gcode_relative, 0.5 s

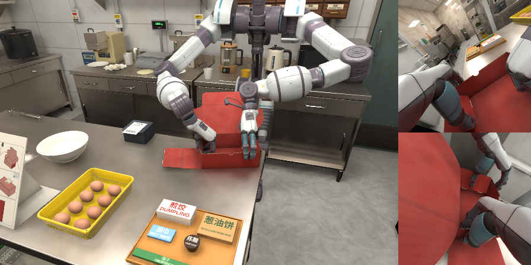R 708 -113 821, -13 -17 -98, 2 98 -17, 0, tips 15 43 154, 31 55 150, 6 66 151. L 718 83 867, 14 6 -99, -94 -30 -15, 88, tips 22 -4 153, 30 -113 155, 6 -112 154. Base. Camera 1638 207 1464, -82 -30 -49, -33 94 -2

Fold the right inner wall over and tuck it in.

T1 G91 G1 X0.0 Y0.0 Z0.0 A0.0 B0.0 C0.0 S0.5
T2 G91 G1 X-6.1 Y-1.7 Z0.2 A-0.8 B0.9 C0.8 S77.7
T2 M100 (thumb) -0.1 0.3 0.2
T2 M100 (index) 0.1 1.3 -0.5
T2 M100 (middle) 0.0 1.2 -0.3
